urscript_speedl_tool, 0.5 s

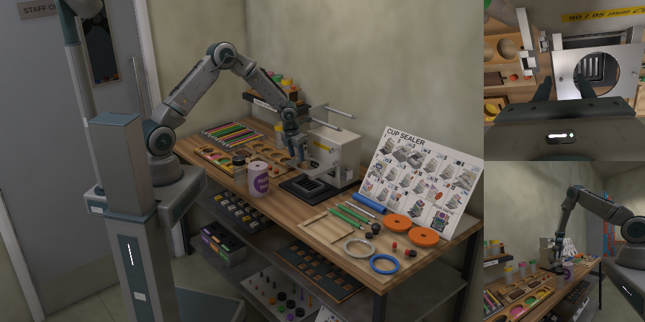R 177 886 1740, 16 98 12, 57 0 -82, 51. Base. Camera 1785, -3 46 89, 100 7 0

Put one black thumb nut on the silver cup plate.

speedl(in_tool([-0.082, -0.003, -0.127, 0.00, 0.00, 0.00]), a=5)
rq_move(158)
set_base([0.000, 0.000, 0.000])
